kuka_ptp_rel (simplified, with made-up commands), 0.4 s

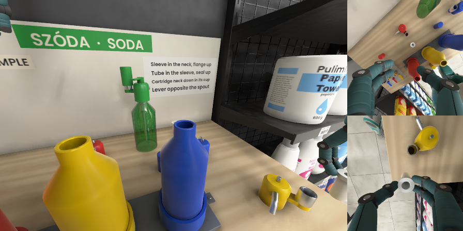R joints 107 88 -121 120 91 -54 30, 374 -346 104, 1 1 -100, 95 32 1, 26, tips 0 -22 145, 12 22 146, -12 22 147. L joints 141 79 -118 103 -57 84 -69, 432 278 361, -1 0 -100, -34 -94 0, 48, tips 0 33 145, 12 -32 147, -12 -32 147. Torso joints 471. Base. Camera 200 -1 299, 93 -1 -37, -1 -100 0

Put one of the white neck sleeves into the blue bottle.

R: PTP_REL {A1 5.87, A2 -5.06, A3 5.72, A4 4.33, A5 5.40, A6 -6.95, A7 13.19}
R: GRIP(11.2)
R: SET_thumb({thumb_x 0.0, thumb_y -2.7, thumb_z 1.2})
R: SET_index({index_x 0.0, index_y 1.8, index_z 0.4})
R: SET_middle({middle_x 0.0, middle_y 1.3, middle_z 0.7})
L: PTP_REL {A1 -0.61, A2 -0.35, A3 -0.17, A4 -0.18, A5 0.04, A6 -0.37, A7 -0.17}
L: GRIP(48.3)
SET_torso({t1 1.7})
